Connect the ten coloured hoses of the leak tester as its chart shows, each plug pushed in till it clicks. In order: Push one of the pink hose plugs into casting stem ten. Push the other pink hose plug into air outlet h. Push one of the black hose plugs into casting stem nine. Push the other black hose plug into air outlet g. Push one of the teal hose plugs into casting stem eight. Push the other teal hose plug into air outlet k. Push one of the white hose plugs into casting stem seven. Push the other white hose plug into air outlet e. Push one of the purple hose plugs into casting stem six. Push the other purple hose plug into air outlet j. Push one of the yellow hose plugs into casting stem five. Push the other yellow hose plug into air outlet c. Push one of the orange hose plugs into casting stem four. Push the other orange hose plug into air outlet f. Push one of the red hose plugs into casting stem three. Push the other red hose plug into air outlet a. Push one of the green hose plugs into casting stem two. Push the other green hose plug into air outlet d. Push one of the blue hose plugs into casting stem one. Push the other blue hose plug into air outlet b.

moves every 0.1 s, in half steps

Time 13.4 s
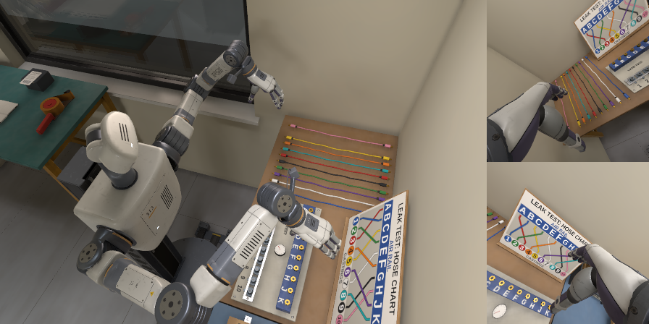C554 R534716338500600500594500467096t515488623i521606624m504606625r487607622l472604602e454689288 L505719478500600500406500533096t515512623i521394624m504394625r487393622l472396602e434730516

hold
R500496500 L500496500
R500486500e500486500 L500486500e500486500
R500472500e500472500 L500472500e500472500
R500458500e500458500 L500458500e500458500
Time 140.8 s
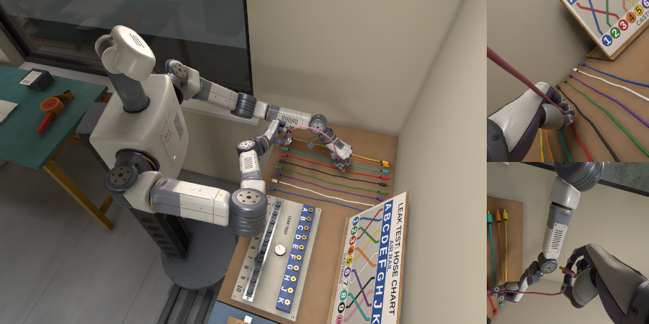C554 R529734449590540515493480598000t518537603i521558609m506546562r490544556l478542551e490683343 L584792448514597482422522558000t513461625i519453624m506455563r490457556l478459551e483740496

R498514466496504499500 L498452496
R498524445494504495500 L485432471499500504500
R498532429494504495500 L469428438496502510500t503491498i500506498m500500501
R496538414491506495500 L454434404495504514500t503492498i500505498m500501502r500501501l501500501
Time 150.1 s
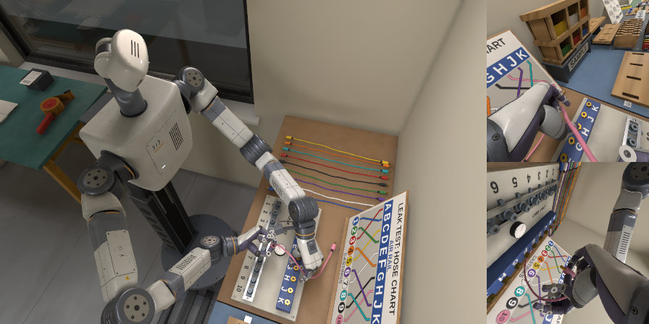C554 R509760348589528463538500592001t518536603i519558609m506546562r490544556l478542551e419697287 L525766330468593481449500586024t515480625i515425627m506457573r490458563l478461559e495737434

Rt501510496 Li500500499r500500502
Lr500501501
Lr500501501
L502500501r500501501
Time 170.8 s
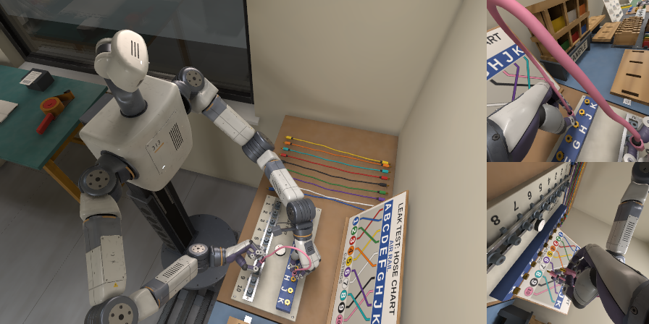C554 R496768335581528449553500585000t514537603i518558609m506545562r490543556l478542550e406703285 L523771330468593480449501586002t515465624i516442626m507455563r490457556l478458551e497737437

R442542436500524500500e442522497 L499524502
R454542446500520500500e448528502 L500522503
R465546455500516500500 L500520503
R480548474498510499500 L497516500
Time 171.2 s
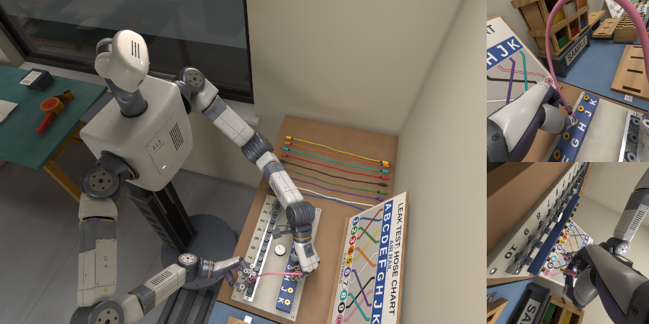C554 R486776323573528438564500576000t514536604i518558609m506545562r490543556l478542550e396708285 L523775331468593481449500586002t515465624i516442626m507455563r490457556l478458551e496738437

R495548488 L498514499
R504542498500502500500t503511495i503485490 L500512500
R506530500t503510495i503487491 L502508501
R503516500 L500506500
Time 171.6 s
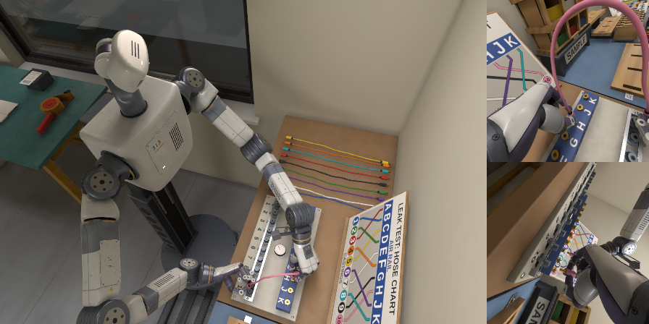C554 R486784321572527436566500575000t514536604i519558609m506545562r490543556l478542550e398712287 L523778331468593481449500586002t515465624i516442626m507455563r490457556l478458551e495739437

hold
hold
hold
hold
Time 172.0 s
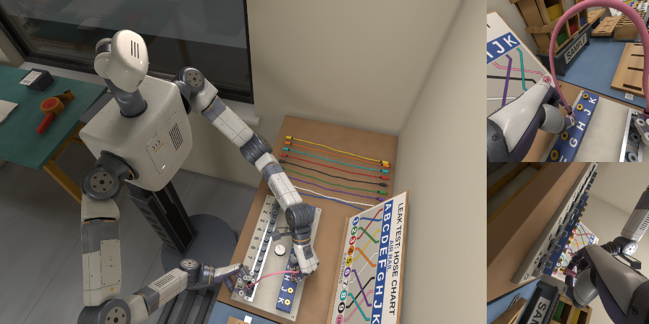C554 R486785321572528436566500575000t515536604i518558609m506545562r490543556l478542550e398713287 L523778331468593481449500586002t515465624i516442626m507455563r490457556l478458551e495739437

hold
hold
L500498503
hold
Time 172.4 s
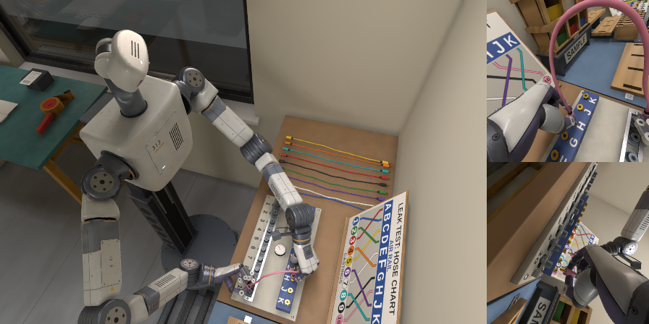C554 R486785321572528436566500575000t515536604i518558609m506545562r490543556l478542550e398713287 L523778331468593481449500586002t515465624i516442626m507455563r490457556l478458551e495739437

Lt500485496
hold
hold
hold
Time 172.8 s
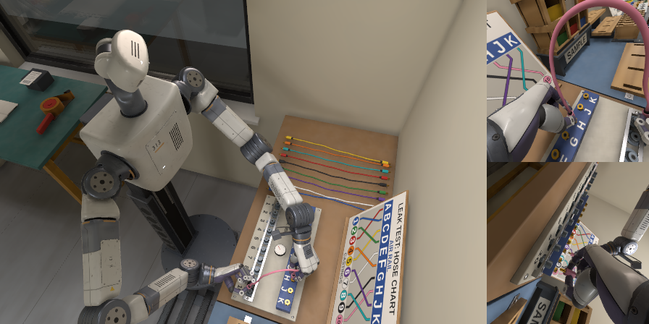C554 R486785321572528436566500575000t515536604i518558609m506545562r490543556l478542550e398713287 L523778331468593481449500586002t515465625i516442626m507455563r490457556l478458551e495739437

hold
hold
hold
hold
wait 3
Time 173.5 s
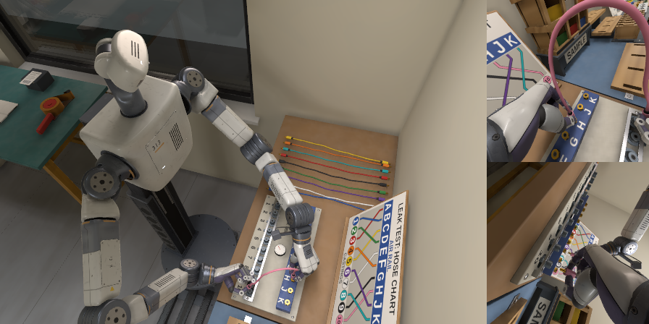C554 R486785321572528436566500575000t515536604i518558609m506545562r490543556l478542550e398713287 L523778331468593481449500586002t515465625i516442626m507455563r490457556l478458551e495739437

hold
hold
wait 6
R507514498 L501508498
R514524496 L504514498
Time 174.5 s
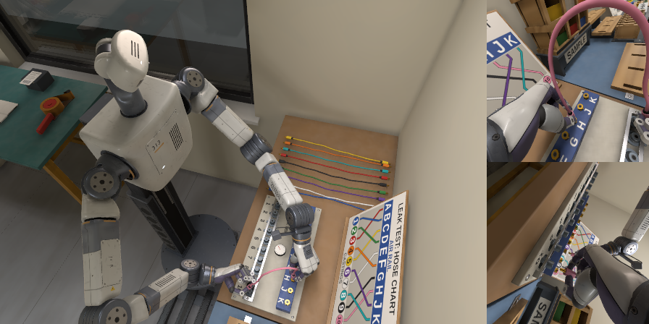C554 R487787321572528436566500575000t515536604i518558609m506545562r490543556l478542550e399713287 L523778331468593481449500586002t515465625i516442626m507455563r490457556l478458551e495739437

R514524496
R508514497 L503508500
R501510498i502488493 L500510500
R500512500498500499500 L497516503497500500500
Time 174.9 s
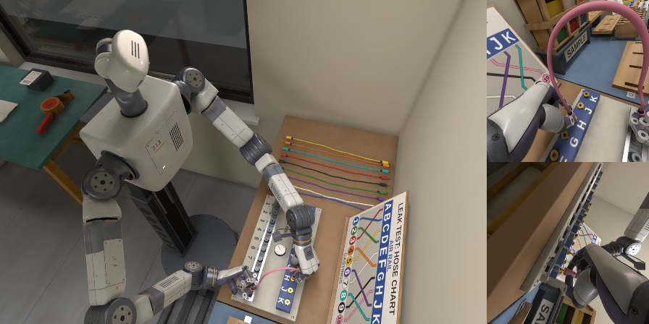C554 R488790320572527436566500575000t515536604i518558609m506545562r490543556l478542550e401715288 L523781331468593481449500586002t515465625i516442626m507455563r490457556l478458551e495739437

R496510502492500491500
R493506502483500483500 L500508503
R490504502479500479500t503513493i503485490
R490504502479500479500t504516491i504482488e511530518
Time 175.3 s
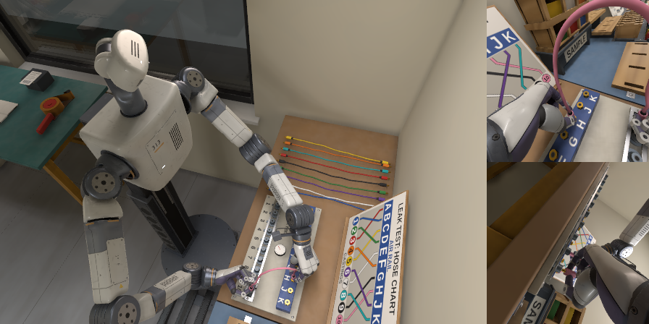C554 R487790321574512434566500575000t515537603i519558609m506545562r490543556l478542550e401719290 L523781331468592480449501586002t515465625i516442626m507455563r490457556l478458551e494740437

R492504501485500484500t504518489i504480485
Rt504519488i504478483
Rt505521487i505476481
Rt505522486i505475479
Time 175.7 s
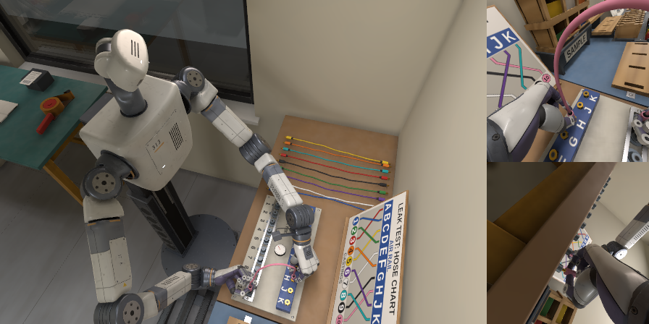C554 R487789321575505434566500575000t514538603i519559609m506545562r490543556l478542550e403722292 L523781331468592480449501586002t515465625i516442626m507455563r490457556l478458551e494740437

hold
hold
hold
L500506500502500501500t501482493i503519492
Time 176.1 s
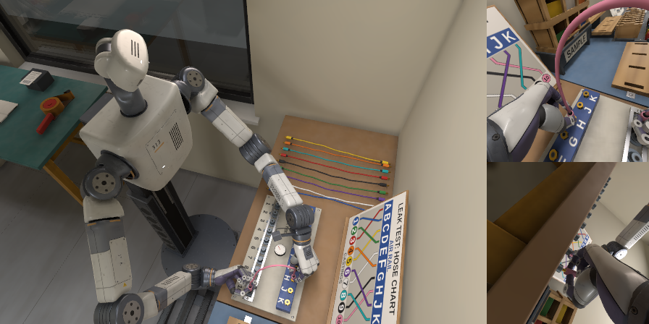C554 R487789321575505434566500575000t514538603i519559609m506545562r490543556l478542550e403722292 L523781331468592480449501586002t515465625i516442626m507455563r490457556l478458551e494740437

L500506500500500503500t502473488i505527487
Lt503472487i506529486
hold
hold
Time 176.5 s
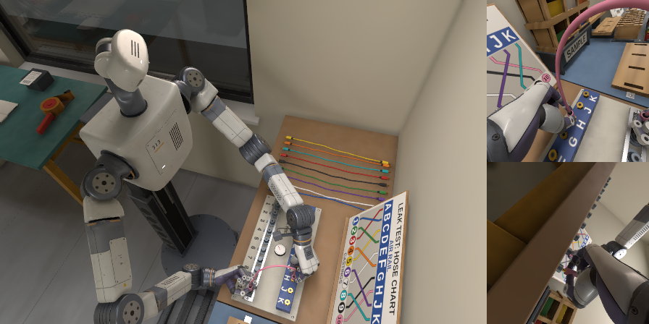C554 R487789321575505434566500575000t514538603i519559609m506545562r490543556l478542550e403722292 L523781331467592479449501586001t515465624i516442626m507455563r490457556l478458551e494740437

R494510495 L499510502
R492518491502500501500 L497518503
R492522488 L497524503
R491526486 L497528503
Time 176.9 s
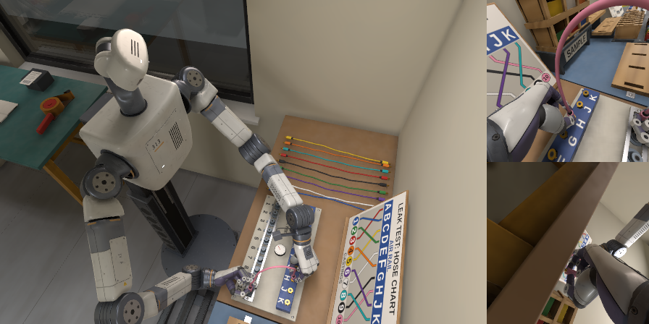C554 R487791320575505434566499575000t513539601i518559609m506545562r490543556l478542550e403723292 L523782331467592479449502586001t515464624i516442626m507455563r490457556l478458551e494740437

R491526486 L497530503
R491528486499500504500t508519488i506473478 L497534503
R489532485 L497536500
R489534485 L497538500
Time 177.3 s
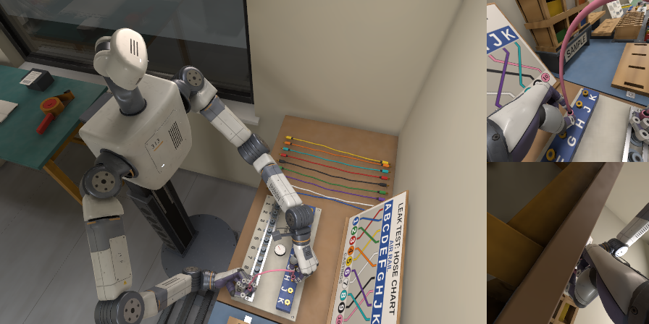C554 R487793318574504433567499574000t513543599i518557610m506545562r490543556l478542550e403723293 L523784331467592478449502586001t515464624i516442626m507455563r490457556l478458551e493740437

R491530489t509519491i507473476 L497538503
R490524496t507519492i507475477 L498522506
R486524498t506520490i506475477 L499518507
R486524501 L500518506
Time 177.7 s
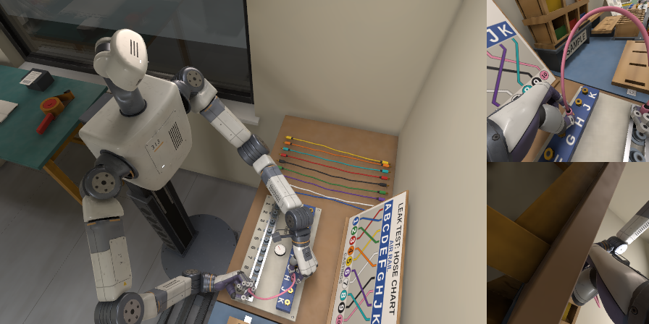C554 R486793317575505434566498575000t515545600i519553610m506546561r490543556l478542550e403724293 L523786331467592478449502586000t515464624i516441626m507455563r490457556l478458551e493741437

R488524505t506520488i507474474 L502516504
R492522509 L500512503
R495520509 L500506503
R498518509 L502502501
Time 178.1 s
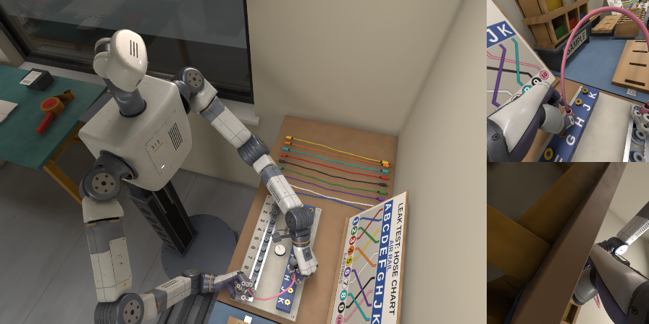C554 R486794317575505434566498575000t515545600i519551611m506546561r490543556l478542550e402724293 L523785331467592479449501586000t515464624i516441626m507455563r490457556l478458551e493741437

R498510511 L502496501
R500500516 L502492501
L502492501
R500500516 L502492501
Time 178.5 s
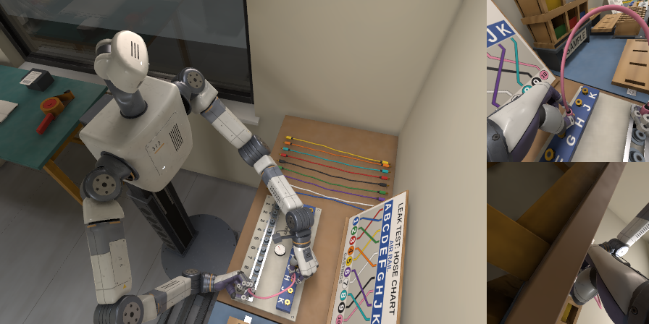C554 R486793318575506434566500575000t515545600i519550611m506546561r490543556l478542550e402723292 L523785331467592480449500586001t514464624i516442626m507455563r490457556l478458551e493741437

Lt505472488
hold
hold
R499500507t503511495i503485488m500500501 L500496503
R499500502t500500501i500499500e506498500 L500500503
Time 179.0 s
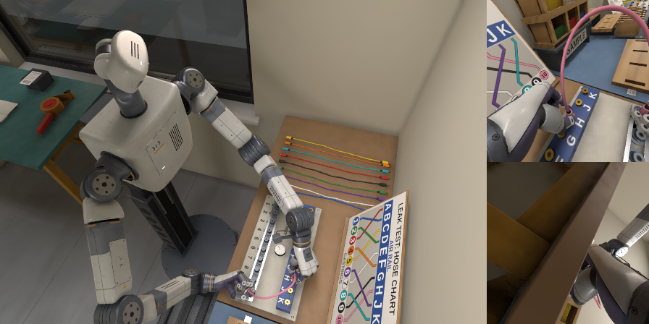C554 R486793317575506434566500575000t515545600i519551611m506546561r490543556l478542550e402723292 L523785331467592480449500586001t515465624i516442626m507455563r490457556l478458551e493741437

R500500500t500498500i500502500
Rt500496500i500503500
Rt500488502i499514498m500500502r500499502l500499501
Rt500480505i498520496m500498507r500496504l501497503
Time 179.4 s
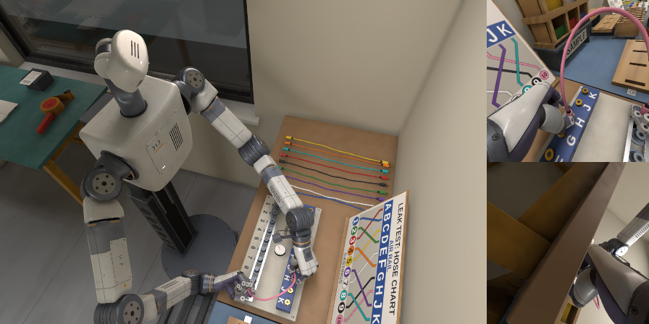C554 R486793317575506434566500575000t515542601i519553612m506547561r490543556l478542550e402722292 L523785331467592480449500586001t515464624i516442626m507455563r490457556l478458551e493741437

Rt501485505i498520494m500497511r500499505l500498504
Rt502495503i499516493m500497513r500499503l501498506
Ri500507495r500501505
Rm500500502l501500504
